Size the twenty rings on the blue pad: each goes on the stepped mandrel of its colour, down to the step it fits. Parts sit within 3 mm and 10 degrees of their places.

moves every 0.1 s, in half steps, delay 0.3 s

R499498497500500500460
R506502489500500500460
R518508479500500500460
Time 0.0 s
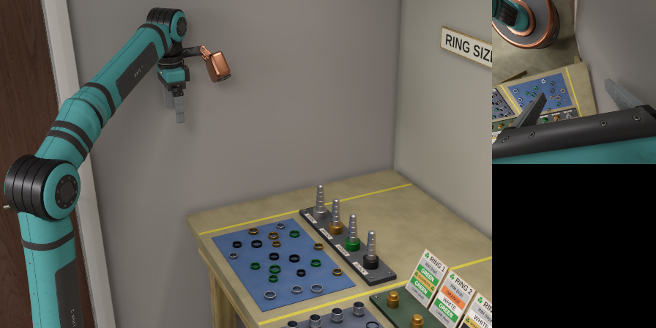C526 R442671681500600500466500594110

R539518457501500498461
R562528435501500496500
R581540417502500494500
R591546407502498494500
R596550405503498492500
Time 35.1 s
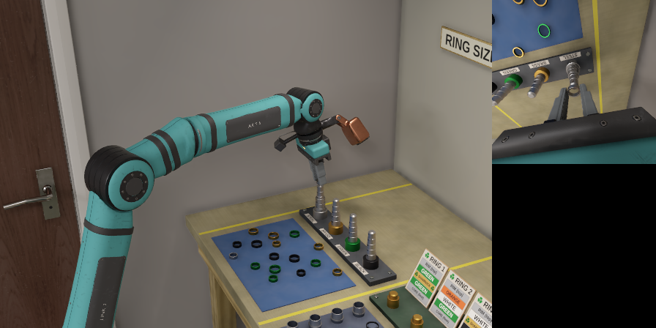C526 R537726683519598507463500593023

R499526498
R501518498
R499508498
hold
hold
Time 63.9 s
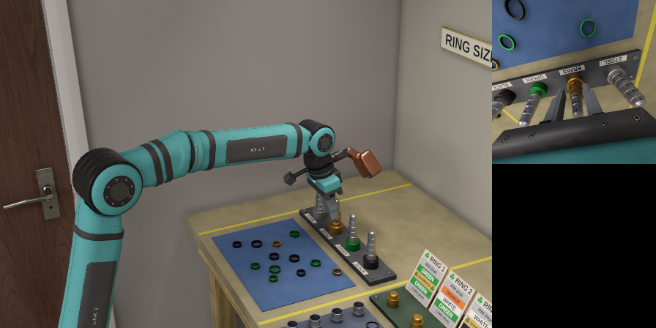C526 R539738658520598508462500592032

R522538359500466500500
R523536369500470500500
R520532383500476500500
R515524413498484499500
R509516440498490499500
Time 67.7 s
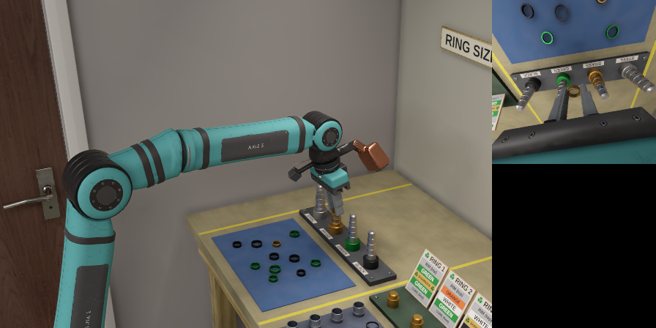C526 R544726653519598508460500592023

hold
hold
hold
hold
R499506498
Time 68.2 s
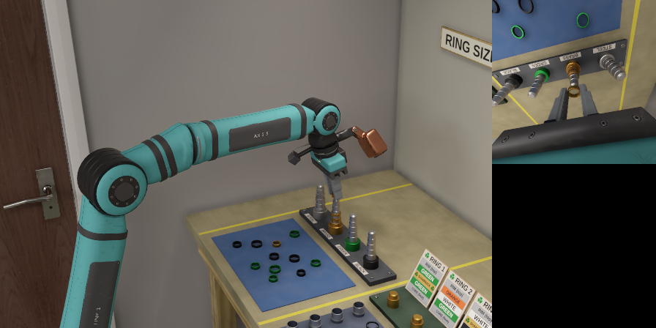C526 R545725662519598508463500593023

R499516498
R499530498
R499540498
R499542498
R499538498
R499526498
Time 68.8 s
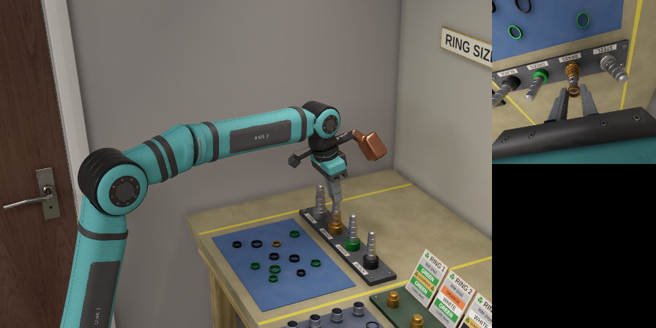C526 R545729662519598508463500593023

R498518499
hold
R499502498
hold
hold
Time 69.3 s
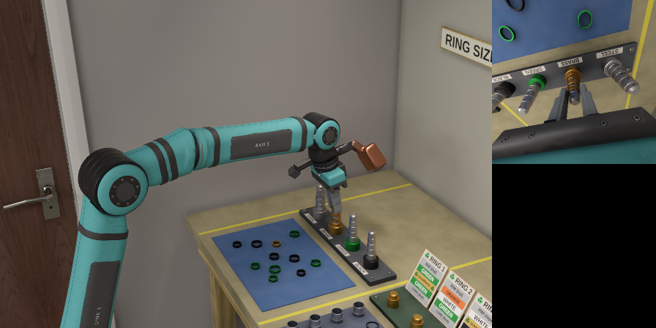C526 R545735662519598508463500593023

R499500498500500500510
R499500498500500500508
hold
hold
R491496496
R480494491
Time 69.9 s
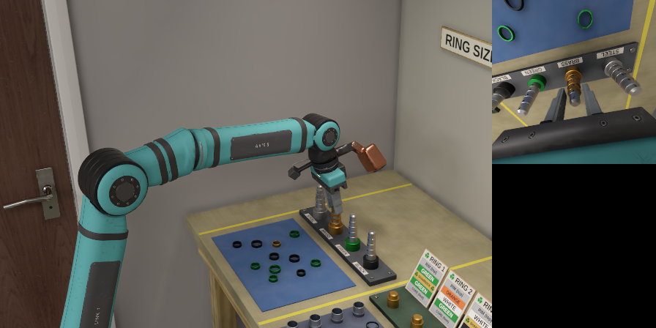C526 R545735662520598508463500593031

R455496482
R426498473
R401510466
R389526467
R384542468
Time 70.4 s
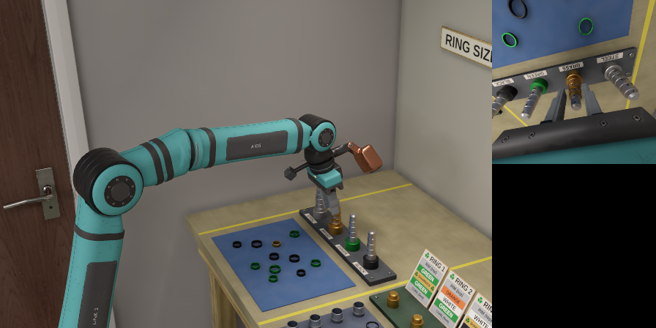C526 R539735660520598508463500593031

R385554473
R391554474
R403548477
R424536483
R445524488
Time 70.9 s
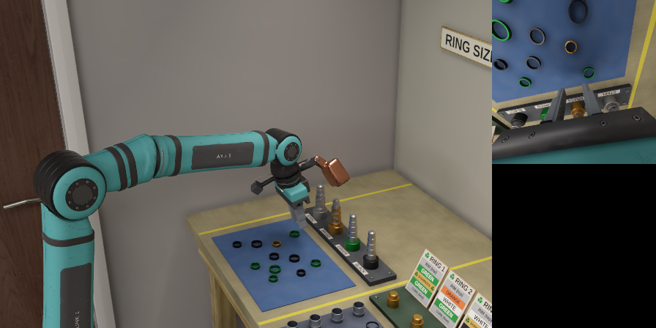C526 R514745653520598508463500593031

R467512492
R483506496
hold
hold
R499496498
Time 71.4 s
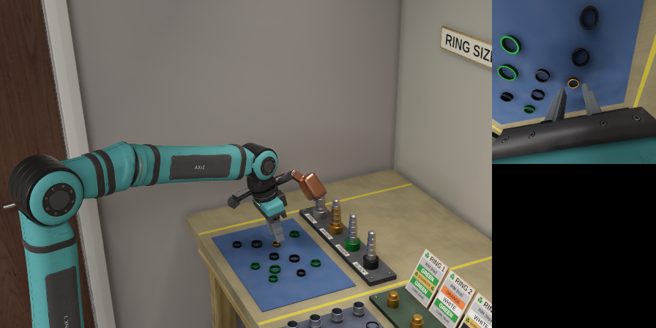C526 R505749651520598508463500593031

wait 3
R498510499
R498520499
R498526499
R499522498
R499514498
